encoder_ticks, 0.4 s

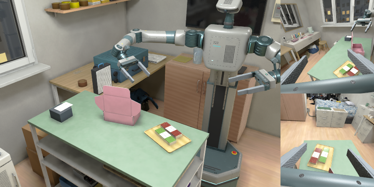R joints 85 85 -88 94 -31 62 -77, 564 -431 359, 32 82 -47, 93 -36 -1, 128. L joints 64 57 -53 112 -70 37 -26, 651 139 450, 41 -88 -25, -91 -42 1, 128. Torso joints 809. Base. Camera 1841 193 1000, -79 -39 -47, -43 90 -2
3014,3012,1052,3117,1692,2757,1174,128,2781,2702,1448,3319,1247,2470,1754,128,809,0,0,2048

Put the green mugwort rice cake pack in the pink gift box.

3015,3013,1053,3119,1691,2755,1175,128,2780,2703,1448,3320,1248,2470,1753,128,809,-4,-34,2080
